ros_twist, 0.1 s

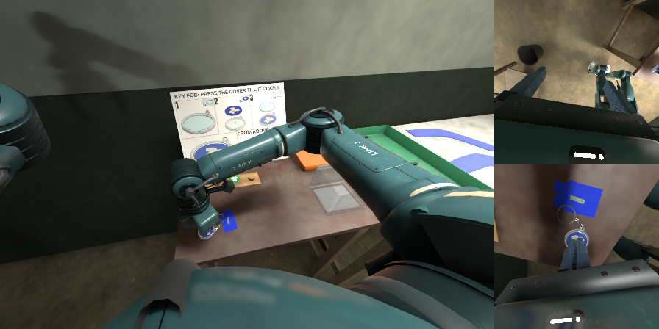R 352 8 23, 0 0 -100, -92 -39 0, 4. L 353 456 301, 0 0 -100, 0 -100 0, 110. Base. Head -20 43. Camera 107 -28 468, 69 -25 -68, -34 -94 0

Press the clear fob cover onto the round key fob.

right_twist: {linear: {x: 0.000, y: 0.000, z: -0.034}, angular: {x: 0.00, y: 0.00, z: 0.00}}
right_gripper: {position: 0.007}
left_twist: {linear: {x: 0.000, y: 0.000, z: 0.000}, angular: {x: 0.00, y: 0.00, z: 0.00}}
left_gripper: {position: 0.110}
cmd_vel: {linear: {x: 0.000, y: 0.000}, angular: {z: 0.00}}
head: {pan: 0.00, tilt: 0.00}
